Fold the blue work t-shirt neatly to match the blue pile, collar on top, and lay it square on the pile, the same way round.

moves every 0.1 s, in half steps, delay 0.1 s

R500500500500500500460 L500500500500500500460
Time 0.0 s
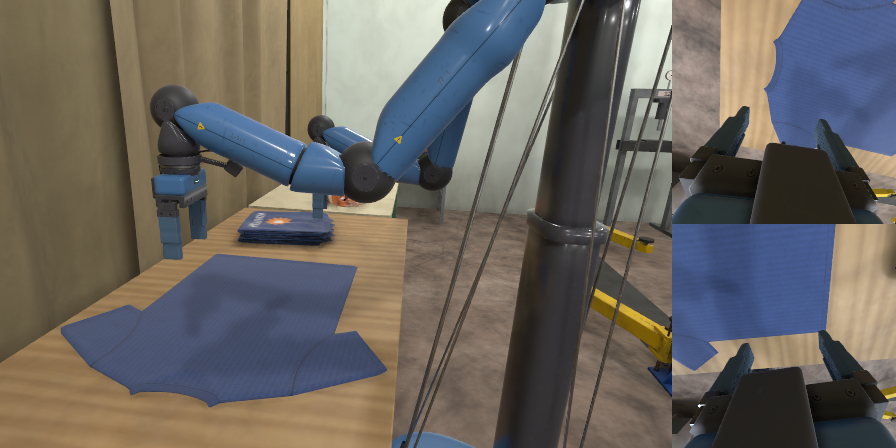C517 R495583545500600500508500600094e569548526 L442567427500600500508500600094e518531421

R503502501500498500460 L504502500500502500460
R503504503500494500460 L511504502500506500460
R507506506500490500460 L519510506500510500500
R507508508500488500473 L526514507500514500500
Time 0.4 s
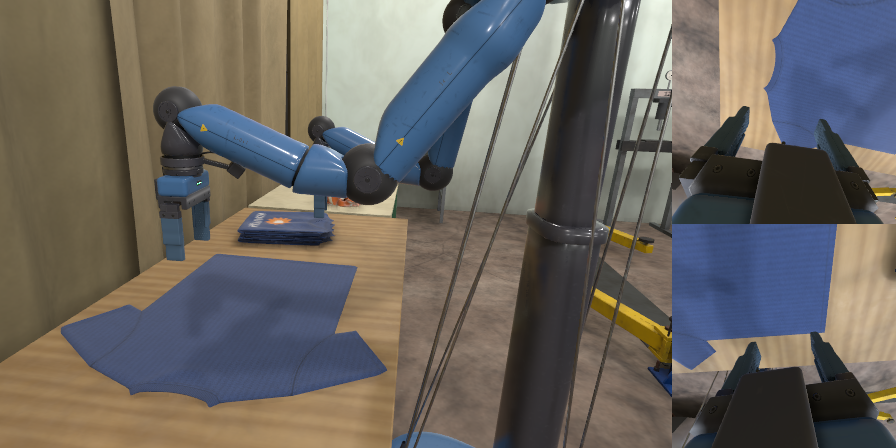C517 R495583546500600500505500600066e569548526 L443568427500600500511500599088e519532421

R510510509500484500500 L535518508500520500465
R511514511500480500500 L540520510500524500500
R512518515500476500500 L548526514500526500500
R515518516500472500500 L553530516500530500500
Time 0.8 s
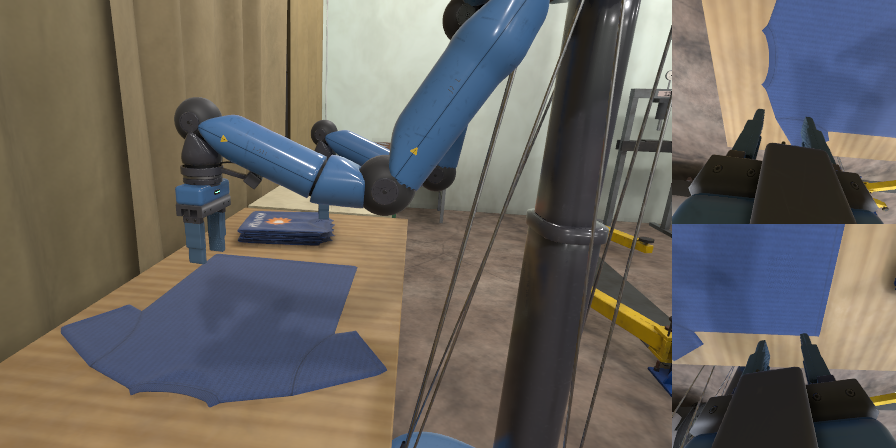C517 R497586548500600500491500600046e571548526 L451573429500600500527500596050e526536421

R517520517500472500500 L557530515500532500500
R517520517500472500500 L557530515500532500500
R515520518501470502500 L557532515500534500500
R515520516500470500500 L557532515500534500500
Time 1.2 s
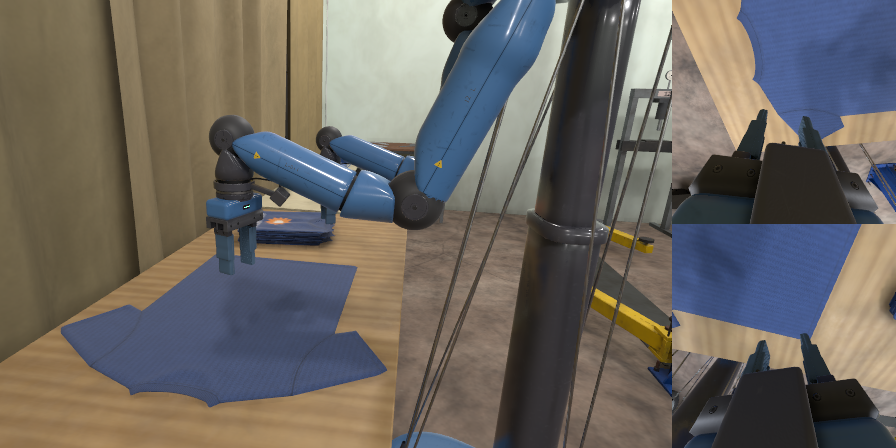C517 R501591552500600500469500595046e574548526 L464580433500600500549500587046e538542421

R515520518500472500500 L557532515499532498500
R515520518502472499500 L557532515499532498500
R515522518502472499500 L557530515500532500500
R516520515500472500500 L557530515502532499500
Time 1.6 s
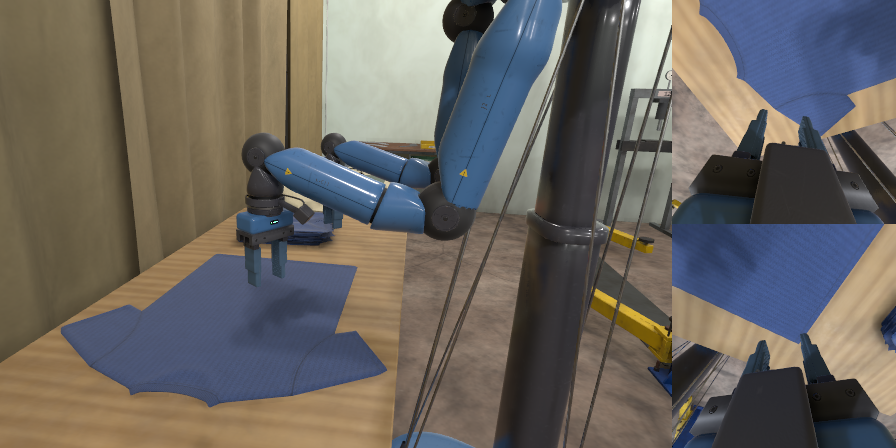C517 R504595556501600500449500586046e576548525 L477587436500600499570500572046e551546420

R516520515501470502500 L557532515502532499500
R515520518501470502500 L558532517500532500500
R515520518500472500500 L557530515500532500500
R515520518500472500500 L557530515500532500500
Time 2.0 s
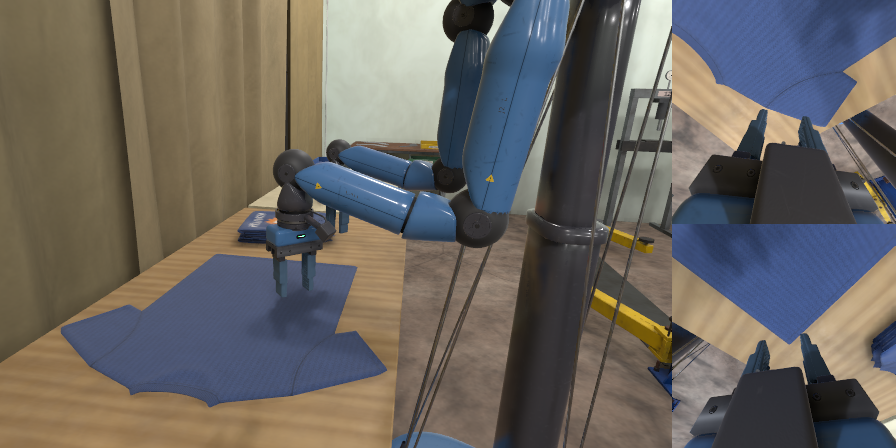C517 R508600560500600500431500572046e579548524 L489594440500600500585500552046e563548418

R515520518500472500500 L557532515500532500500
R516520515502472499500 L557532515500534500500
R516520515502470499500 L557532515500532500500
R515520518500470500500 L557532515502532499500
